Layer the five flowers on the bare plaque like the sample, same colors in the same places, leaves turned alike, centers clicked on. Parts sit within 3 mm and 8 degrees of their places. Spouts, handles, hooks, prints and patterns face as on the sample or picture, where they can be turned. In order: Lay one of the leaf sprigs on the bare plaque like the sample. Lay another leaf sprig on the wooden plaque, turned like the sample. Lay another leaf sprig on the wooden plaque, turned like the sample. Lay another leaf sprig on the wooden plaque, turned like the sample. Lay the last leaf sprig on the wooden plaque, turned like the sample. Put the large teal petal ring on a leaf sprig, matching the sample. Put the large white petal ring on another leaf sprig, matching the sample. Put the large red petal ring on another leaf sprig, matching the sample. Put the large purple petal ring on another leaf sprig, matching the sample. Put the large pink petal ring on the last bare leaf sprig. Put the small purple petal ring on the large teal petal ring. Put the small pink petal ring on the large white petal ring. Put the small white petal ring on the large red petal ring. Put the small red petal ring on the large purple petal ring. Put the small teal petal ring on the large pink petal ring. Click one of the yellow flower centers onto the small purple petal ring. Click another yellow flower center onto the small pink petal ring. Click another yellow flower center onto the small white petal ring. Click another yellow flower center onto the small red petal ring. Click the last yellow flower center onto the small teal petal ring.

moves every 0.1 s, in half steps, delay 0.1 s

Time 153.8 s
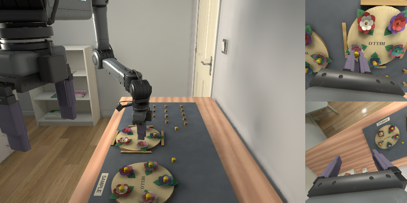C521 R456542324500600500529500596094e391445305 L486618439500600501520499598015e436544512

L501522501
L500518500
L499514499
L499514501
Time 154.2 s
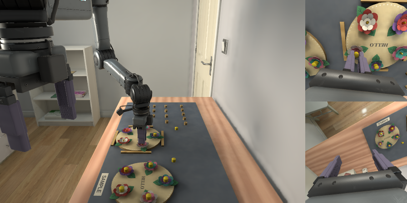C521 R456542324500600500529500596094e391445305 L487622439500600501520499598015e438544512

L497516503
L497518503
L496524504
L495528507499500501500
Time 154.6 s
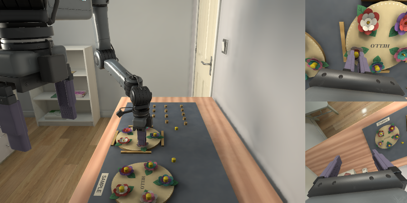C521 R456542324500600500529500596094e391445305 L487624439500600500520499598015e438544511

L495530507
hold
hold
hold
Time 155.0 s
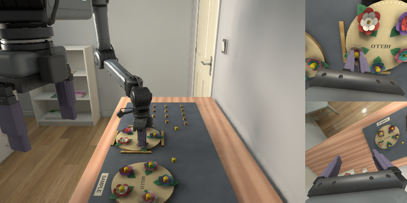C521 R456542324500600500529500596094e391445305 L487625439500600499520501598015e438544511

L496516504
L497508503
L499504501
L500500500501500501511
hold
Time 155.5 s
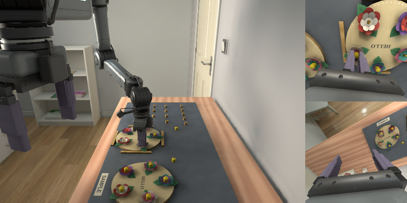C521 R456542324500600500529500596094e391445305 L487625439500600500520500598015e438545511

hold
hold
hold
hold
hold
